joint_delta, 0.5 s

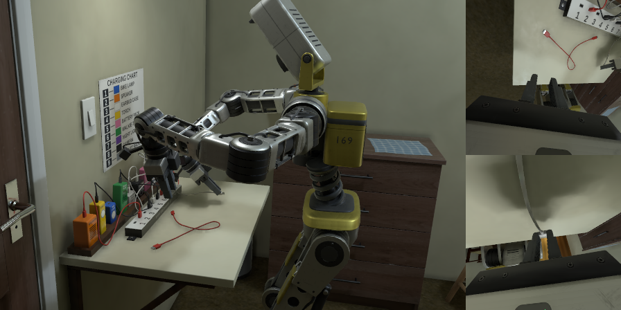R joints 84 17 -115 74 118 -96 37, 352 -127 49, -65 -21 -73, 29 -96 2, 15. L joints 86 77 -80 106 111 -92 30, 374 316 213, -10 -34 -94, 1 -94 34, 25. Torso joints 425. Base. Camera -22 1434 672, 19 -94 -29, -98 -21 3

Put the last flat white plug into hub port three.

R623476544610406641682485 L500500500500500500499500 B500500500
